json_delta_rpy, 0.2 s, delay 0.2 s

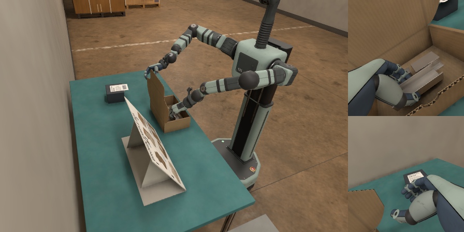R 605 -335 172, 62 63 -47, 69 -72 -5, 36, tips 13 15 104, 18 63 105, 3 64 105, -11 64 102. L 569 -87 40, -6 -38 -92, -99 16 0, 27, tips 13 -17 104, 18 -57 105, 3 -57 105, -11 -57 102. Base. Camera 1152 774 854, -44 -65 -63, -85 53 5

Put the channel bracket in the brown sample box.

{"right": {"grip": 0.44}, "left": {"position": {"x": 0.8, "y": -0.4, "z": -3.3}, "grip": 0.15}}
